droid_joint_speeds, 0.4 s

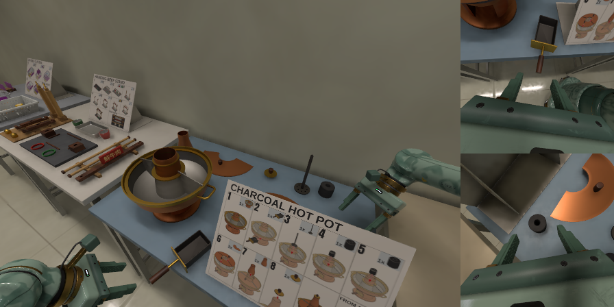R joints 50 75 -61 69 150 -98 -82, 397 -490 134, -6 57 -82, 100 9 -1, 78. L joints 30 54 -47 118 80 -64 1, 425 169 110, 28 -53 -80, -89 -46 0, 56. Torso joints 330. Base. Head -16 36. Camera 153 -24 642, 78 -22 -59, -28 -96 0

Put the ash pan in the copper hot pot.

[0.00, 0.00, 0.00, 0.00, 0.00, 0.00, 0.00, 0.29, -0.14, -0.23, -0.02, -0.27, -0.15, 0.34, -0.33, 0.49, 0.000, 0.000, 0.000, 0.000, 0.00, 0.00]
